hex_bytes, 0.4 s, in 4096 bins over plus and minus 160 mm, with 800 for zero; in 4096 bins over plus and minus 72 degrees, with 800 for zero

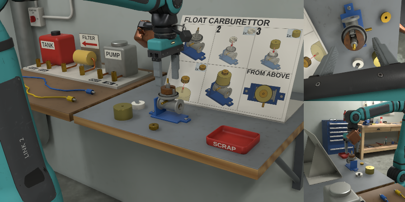R 27 309 1031, 0 100 0, -62 0 -78, 69. Camera 1231, -2 34 94, 100 6 0

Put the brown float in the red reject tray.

7FD8028B58008008005E5
